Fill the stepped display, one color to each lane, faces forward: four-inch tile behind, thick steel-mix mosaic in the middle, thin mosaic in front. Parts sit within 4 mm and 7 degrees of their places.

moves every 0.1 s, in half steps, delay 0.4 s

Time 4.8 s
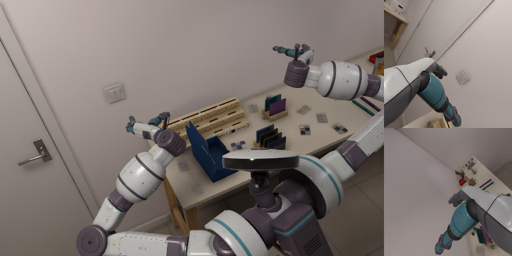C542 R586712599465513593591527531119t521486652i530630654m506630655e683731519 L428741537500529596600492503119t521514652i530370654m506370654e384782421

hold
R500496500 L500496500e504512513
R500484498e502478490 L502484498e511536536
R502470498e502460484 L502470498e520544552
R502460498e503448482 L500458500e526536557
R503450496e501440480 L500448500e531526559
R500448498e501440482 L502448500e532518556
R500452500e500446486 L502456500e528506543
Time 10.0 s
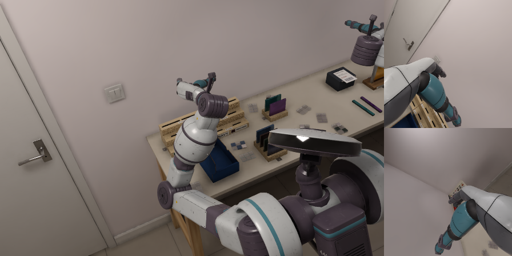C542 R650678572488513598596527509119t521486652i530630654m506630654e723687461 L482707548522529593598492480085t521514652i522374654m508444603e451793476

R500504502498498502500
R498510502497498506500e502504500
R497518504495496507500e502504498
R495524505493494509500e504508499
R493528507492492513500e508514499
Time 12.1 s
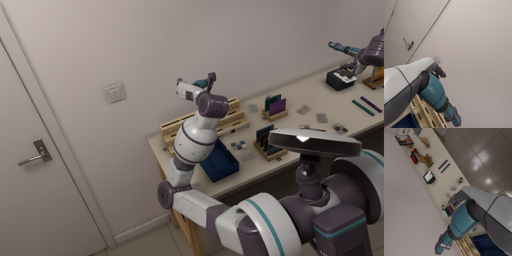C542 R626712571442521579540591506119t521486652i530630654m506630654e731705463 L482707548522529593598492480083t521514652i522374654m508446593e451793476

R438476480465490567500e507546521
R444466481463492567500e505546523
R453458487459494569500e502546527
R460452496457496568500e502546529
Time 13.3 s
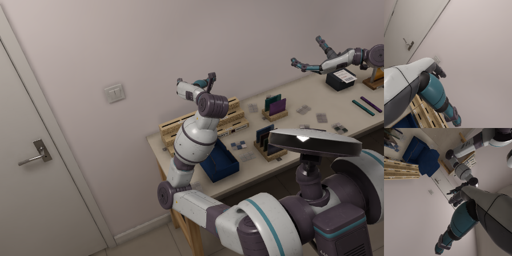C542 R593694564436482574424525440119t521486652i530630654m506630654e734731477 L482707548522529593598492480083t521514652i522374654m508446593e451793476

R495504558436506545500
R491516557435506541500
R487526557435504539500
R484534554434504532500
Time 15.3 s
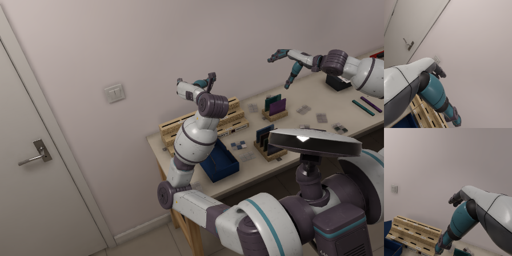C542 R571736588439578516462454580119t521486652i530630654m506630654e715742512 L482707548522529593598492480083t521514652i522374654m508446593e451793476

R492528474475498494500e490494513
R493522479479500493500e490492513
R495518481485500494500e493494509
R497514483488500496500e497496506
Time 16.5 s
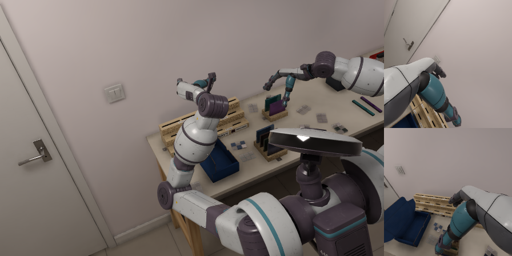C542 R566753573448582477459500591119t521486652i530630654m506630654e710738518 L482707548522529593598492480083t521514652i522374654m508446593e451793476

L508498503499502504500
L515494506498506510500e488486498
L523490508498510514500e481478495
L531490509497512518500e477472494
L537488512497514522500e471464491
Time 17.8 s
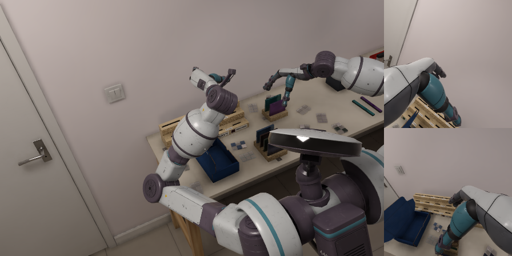C542 R566753573448582477459500591119t521486652i530630654m506630654e710738518 L498705553528545585588522459083t521514652i522374654m508446593e440778473

L516544504479524531500e454428446
L504552501477522529500e453428438
L490556496476522527500e454426430
L477556490474520522500e457428425
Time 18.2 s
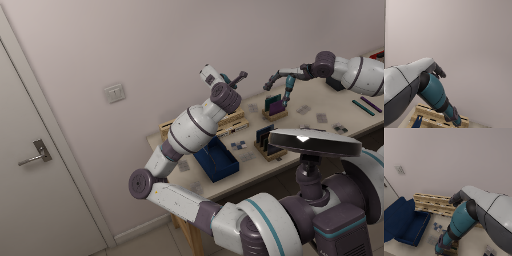C542 R566753573448582477459500591119t521486652i530630654m506630654e710739518 L507711556527562574572538442083t521514652i522375654m508446593e430763466

L466560485473518518500e462434421
L456558481474516512500e464438416
L447556476474514508500e469442412
L440552472477512505500e472448409
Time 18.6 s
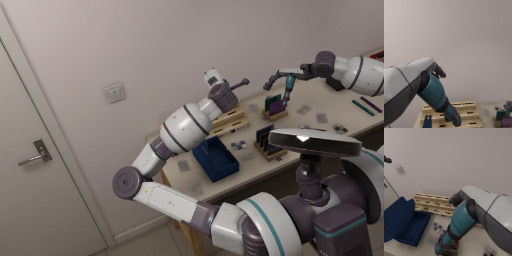C542 R566753573448582477459500591119t521486652i530630654m506630654e710738518 L507723555522579558553541425083t521514652i522375654m508446593e420747454

L436546468480508499500
L435540464481506495500
Re500502502 L435540464481506491500e485450403
L437532464486504488500e490430393
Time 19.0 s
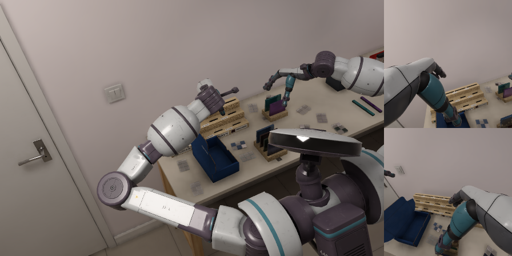C542 R566752573448582477459500591119t521486652i530630654m506630654e710738518 L497737550519590540541530414083t521514652i522375654m508446593e413733437

L434524457488502484500e492452394
L438520458491502482500e493486412
L445514465495500483500e496490422
R498502502500500500500 L450518468497498483500e498500433
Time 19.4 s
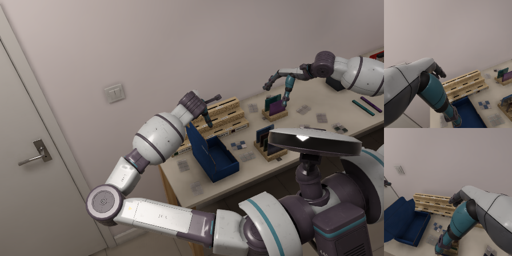C542 R566753573448582477459500591119t521486652i530630654m506630654e710738518 L484746543524593527537517409083t521514652i522375654m508446593e409729420

L456514471498498484500e500504437
Re500494498 L462510474500500484500e501506443
L465504476500498486500e500508449
L471504479502498486500e502508460
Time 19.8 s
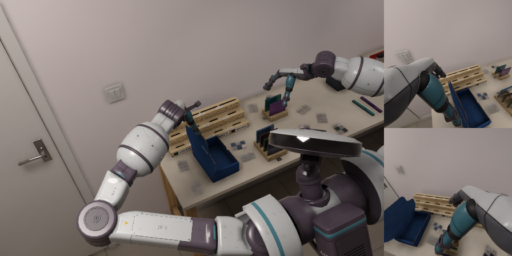C542 R566752573448582477459500591119t521486652i530630654m506630654e710739518 L472750534536591521538506408083t521514652i522375654m508445593e407722399

L476506484502498488500e502508464
L479504489502498490500e502506474
L485502492501498492500e501504478
L491500493501500494500
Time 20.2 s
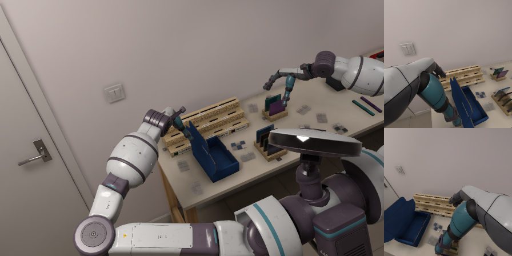C542 R566752573448582477459500591119t521486652i530630654m506630654e710738518 L464752528546586522540502408083t521514652i522375654m508446593e407724387

L495502495
hold
hold
L500502502i499501500
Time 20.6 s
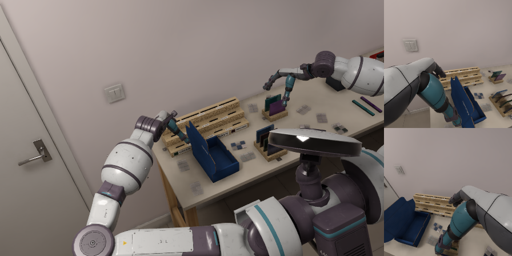C542 R566752573448582477459500591119t521486652i530630654m506630654e710738518 L460752526552582523541500409083t521514652i522375654m508446593e407725380

Rt500503501i500497501m500496500 L499518508t500497501i499504500
Rt500507501i500493501m500493500 L500538516500500502500t500493501i500507500e496514516
Rt500510501i500490501m500490500 L498568528500502502500t500490501i500507499
Rt500511500i500489500m500489500 L496590538499504504500t500489501i500507499
Rt500510500i500490500m500489500 L498600542499504504500t500490500i500507499
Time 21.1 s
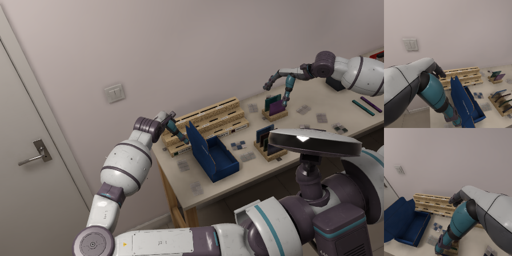C542 R566752573448582477459500591119t521486652i530630654m506630654e710738518 L460752526552582523540500409083t521514652i522375654m508446593e407726379

Rt500510500i500490500m500489500 L500600540499502504500t500490500i500508500e497508546
Rt500511500i500490500m500489500 L498600540499502504500t500489500i500510496e497508546
Rt500512500i500489500m500489500 L498600540499502504500t500490499i501511491e498512552
Rt500512500i500489500m500489500 L498602540499504504500t500490493i502510485e498516552
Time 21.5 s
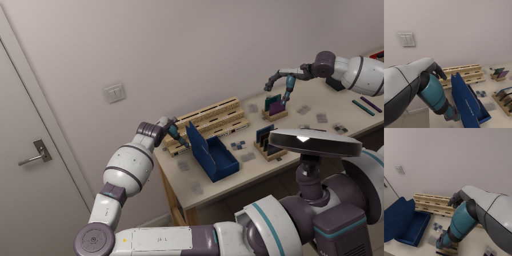C542 R566752573448582477459500591102t522497653i530619655m506620654e710738518 L460766531551583522539500408068t522504653i521386655m508445593e406729385

Rt500511500i500489500m500489500 L498600540499504506500t501489487i502509484e499518557
Rt500510500i500489500m500488500 L498602542499502506500t502490483i502509489e501520561
Rt500509500i500489500m500488500 L498600542499502504500i502510495e504518563
Rt500509500i500489500m500488500 L500600538499502504500t501494491i501509499
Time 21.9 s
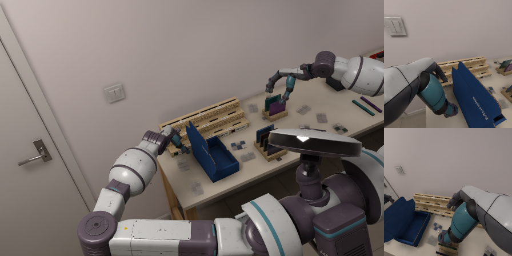C542 R566752573448582477459500591076t522510653i530606655m506606654e710738518 L459788540550585520537500407049t522491653i522399651m508445593e405731395

Rt500509500i500494500m500495500 L504592537499502506500t500492496i500505500
Rt500503500i500499500m500499500 L512584528499504506500t500490498i500503500
Rt500505499i500494499m500497499 L517572521499504506500t500500501e507524544
Rt500499500i500498500m500498500 L518552513499502506500t501496498i501509497m500500497e507516533
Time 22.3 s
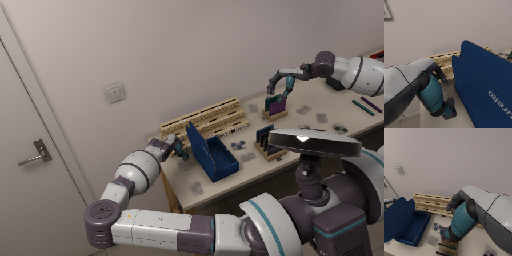C542 R566753573448582477459500591049t522522653i530592655m506592655e710738518 L459810549547586517534500406029t524478637i525411635m508445593e406735409

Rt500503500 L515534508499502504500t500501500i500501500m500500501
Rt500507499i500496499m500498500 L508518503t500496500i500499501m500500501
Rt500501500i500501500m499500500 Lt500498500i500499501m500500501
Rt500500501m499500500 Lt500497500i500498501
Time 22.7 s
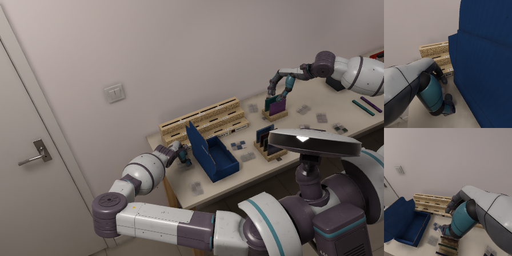C542 R566752573448582477459500591036t522529653i530586655m506586654e710738518 L461829555545588514531500405018t524469633i526417635m508445593e408741421

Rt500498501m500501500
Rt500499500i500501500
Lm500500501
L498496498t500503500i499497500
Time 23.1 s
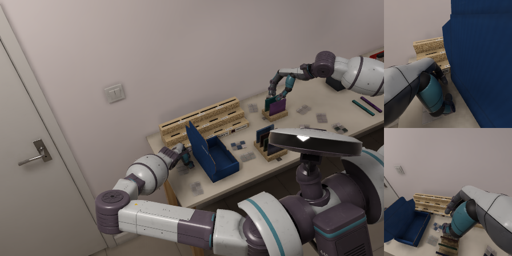C542 R566753573448582477459500591028t522534652i530581654m506584654e710738518 L463833556543589513530500404016t524468633i526419635m508446593e408743424

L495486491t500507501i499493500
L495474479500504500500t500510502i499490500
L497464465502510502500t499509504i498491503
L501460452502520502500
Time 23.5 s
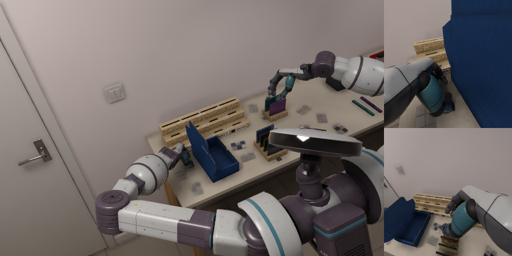C542 R566752573448582477459500591032t521532653i530584655m506584654e710738518 L463833556543589514530500405014t524466633i526418635m508446592e408743424

L509460445501530504500t499503501
L515462442501536504500t500501500
L518466438501538504500e493496450
L515468440501538504500e495502455
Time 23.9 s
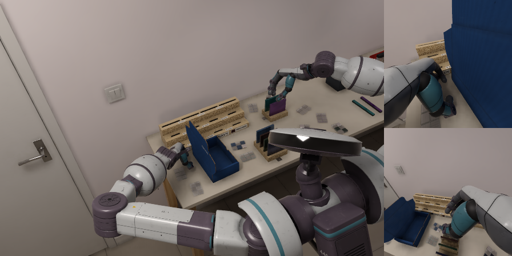C542 R566753573448582477459500591032t521532653i530584654m506584654e710738518 L462828552543589513527501404028t524475635i525408636m508445593e407741418

L513470445501540504500
L506474458501540504500
L498488473501540504500
L490498484501538504500
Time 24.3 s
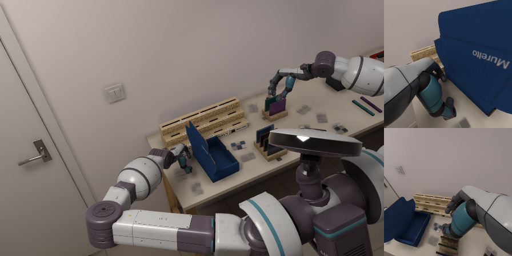C542 R566753573448582477459500591032t521532653i530584654m506584654e710738518 L465820539542591504502504400032t524478636i524406639m508445593e406738407

L487500490501538504500
L487500492501540504500e502506527
L487500490499540504500
L487500492501538504500
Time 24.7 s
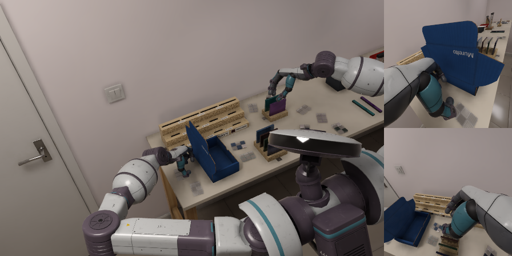C542 R566752573448582477459500591032t521532653i530584654m506584654e710738518 L466815529537593495473505404032t524478637i524406639m508445593e405741401

L489504494501538506500
L483510503501538506500
L477524521501538506500
L472538536501538506500e514512579
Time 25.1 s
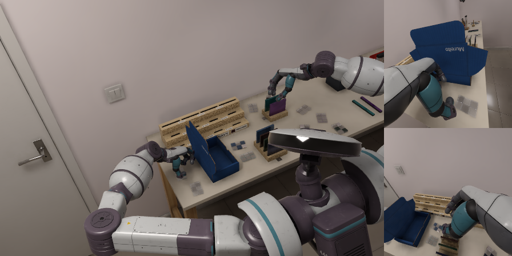C542 R566752573448582477459500591032t521532653i530584654m506584654e710738518 L462815526531594486446505416032t524478637i524406639m508445593e405743405

L471546546501538506500e520514592
L468548552501538506500e525520597
L468548550501538506500e530524596
L473544544501534506500e531522586
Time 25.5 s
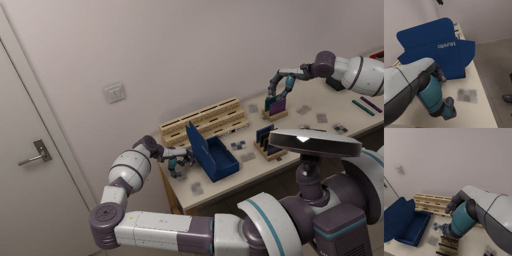C542 R566752573448582477459500591032t521532653i530584654m506584654e710738518 L458818527522596481425505435032t524478637i524406639m508445593e406746414

L479532533501524506500
L487520520501516506500
L495510507
hold
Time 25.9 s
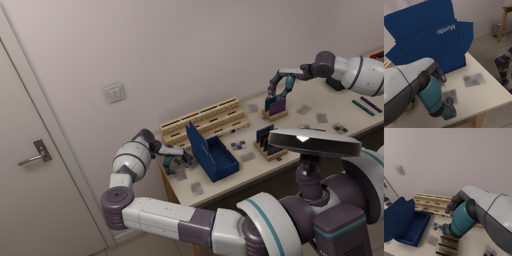C542 R566753573448582477459500591032t521532653i530584654m506584654e710738518 L451828537513597478409503459032t524478637i524406639m508445593e411750434

hold
hold
hold
L502504498
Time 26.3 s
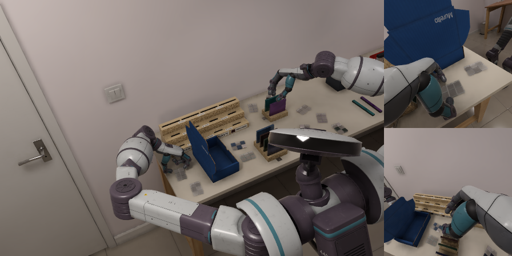C542 R566753573448582477459500591032t521532653i530584654m506584654e710738518 L448833542508597477404501471032t524478637i524406639m508445593e415753444

L505506495
L505506493
L505506493500498500500
L507506495
L507508495
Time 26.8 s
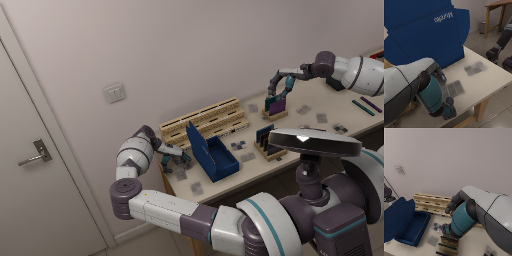C542 R566752573448582477459500591032t521532653i530584654m506584654e710738518 L448833542507597477404500471032t524478637i524406639m508445593e415753443

L505506495
L505506495
L505506495
L505510497
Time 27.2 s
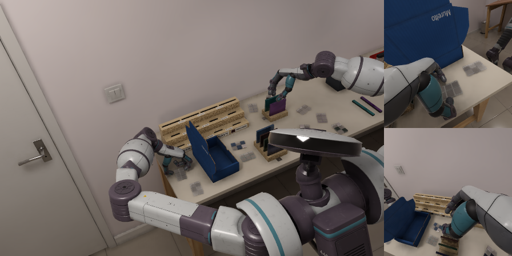C542 R566752573448582477459500591032t521532653i530584654m506584654e710738518 L449834540507597477404500470032t524478637i524406639m508445593e415753442

L502510498
L500510500
L498510500
L500510500
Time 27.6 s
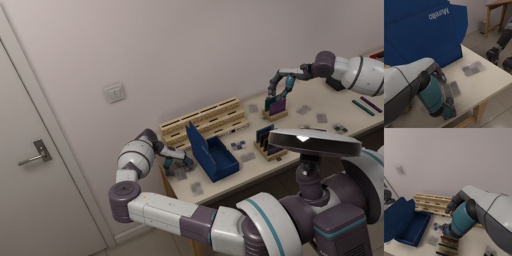C542 R566752573448582477459500591032t521532653i530584654m506584654e710738518 L450836539507597477404500470032t524478637i524406639m508445593e414754441

hold
hold
hold
R483498503496506501500 L500504500t501497497i501503497
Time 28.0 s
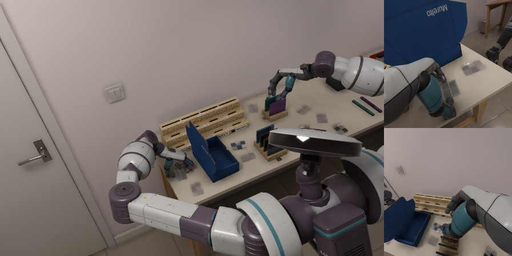C542 R566752573448582477459500591032t521532653i530584654m506584654e710738518 L450838539507597477404500470032t524478636i524406638m508445593e414755441

R465494505490512502500 L500502500t500495497i501505497
R440488507483518503500
R424484510479524503500 L498502500t500497499i501503499
R416482509475528502500 Li501505500
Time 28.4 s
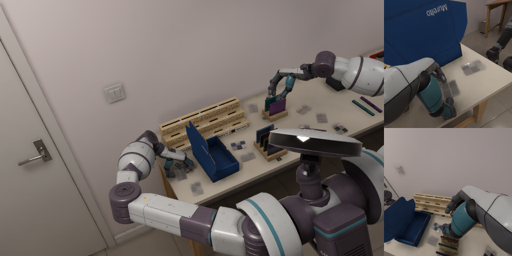C542 R566752573447582477460500592032t521532653i530584654m506584654e710738518 L450838539507597477404500470032t524478636i524406638m508445593e414755441

R416482509475530504500e425468555 Li500502500
R416482509477528505500e423468551 Li500501500m500500499
R416482509477528505500e420470548 Lt500496499i500502499m500500497e500494502
R414484509475530504500e416470546 Lt500495499i500503499m500501496
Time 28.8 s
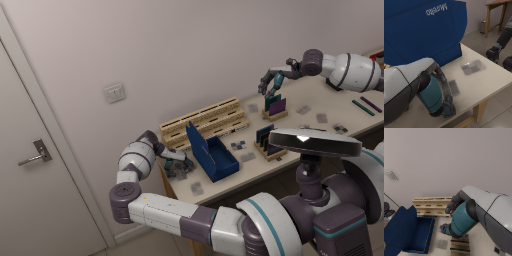C542 R552749575442577474474513596032t521532653i530584654m506584654e700735527 L450838539507597477404500470025t524473633i525411635m508445593e414755441

R414480509477530505500 Li500504499m500500496
R414482507477528505500 Lt500494498i501505498m500500496
R414482507477528505500 Li501506498m500500496
R416482507477528505500e413470527 L500498500
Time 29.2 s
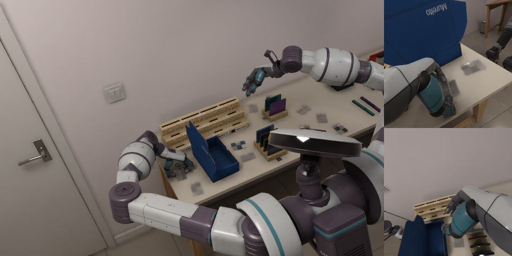C542 R533745577433569473493531595032t521532653i530584654m506584654e683729539 L450838539507597477404500470025t524473634i525411635m508445591e414755441

R416482507475528504500 L498490500t500493498i501507498m500500496
R414482507475528504500 L492476497500496498500
R414482507477528505500 L486462496501492496500m500500496
R414482507477530505500e407476512 L481444495499484492500
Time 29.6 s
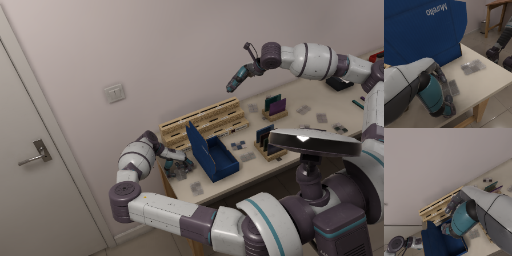C542 R514741578426562475512548587032t521532653i530584654m506584654e664723547 L450838539507597477404500470024t524473634i525411635m509446586e414754441

R414480505477530505500e408472506 L480430499500476488500m500500497
R414480505477528505500e404476503 L486422514500470486500e488478470
R416486505477528505500e405484501 L494424527500466484500m500499498e492480476
R420496504477528505500e411488498 L500422540500466484500e495482483
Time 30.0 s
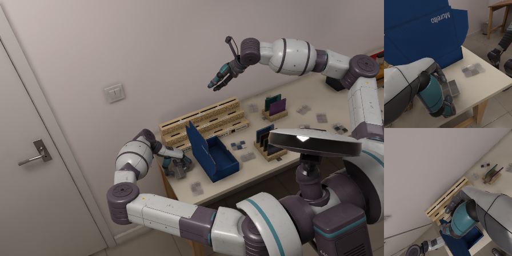C542 R495737580419555480527565571032t521532653i530584654m506584654e644718552 L449832538510597477406502466024t524473634i525411635m509446582e413753439

R429512503479524503500e421498498 L502428541500466484500e494486485
R445514500483518503500e440502497 L501422543501464482500e496484487
R464514496490514502500 L502424539501464482500e495484483
R484508498 L502424539502466484500e495484481
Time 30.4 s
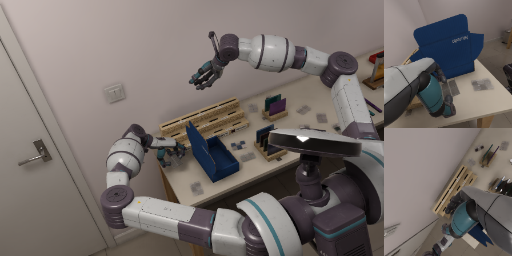C542 R476733582414550489538577551032t521532653i530584654m506584654e623713553 L447815542525595481417511445025t524473634i525411635m509445580e411748432

L502422539502466484500e495494481
L504424539503464482500e493502477
L502426539503464482500
L502426539500464484500
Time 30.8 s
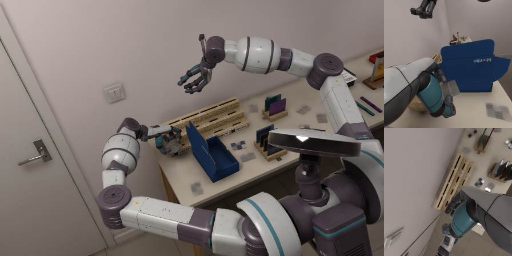C542 R465736582412547494542583537032t521532653i530584654m506584654e610713553 L448798552541591489436520426025t524473634i525411635m509445579e410745430

L502424541500464484500
L504426539502464484500e498474488
L504424537502464484500e498466484
L504422537503464482500e500464490
